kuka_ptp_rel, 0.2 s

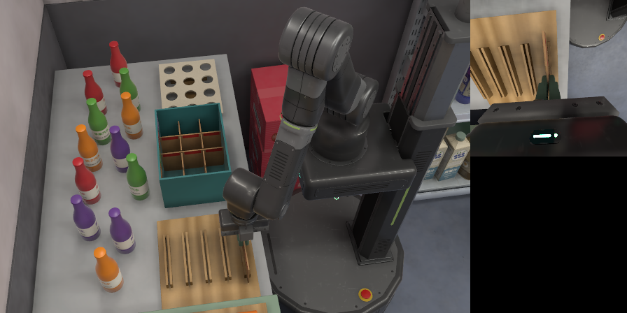R joints -50 43 110 0 27 139, 351 245 67, 0 0 -100, -100 -1 0, 2. Torso joints 473. Base. Camera 453 873 1238, -8 -60 -79, -99 14 0

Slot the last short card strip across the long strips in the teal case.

PTP_REL {A1 0.06, A2 -2.80, A3 -0.13, A4 0.02, A5 2.97, A6 -0.55}
GRIP(0.1)
